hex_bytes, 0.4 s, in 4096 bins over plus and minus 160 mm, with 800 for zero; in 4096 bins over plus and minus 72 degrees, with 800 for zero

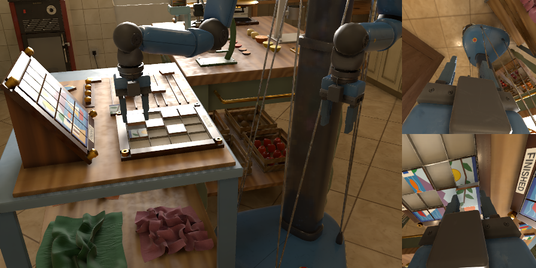R -191 459 998, 0 100 0, -97 0 -24, 49. L 352 451 916, 1 100 0, -70 0 71, 56. Base. Camera 1399, -1 46 89, 100 1 0

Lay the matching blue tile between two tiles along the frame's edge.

8177FF80D80080080084380080080080080080066E800800800
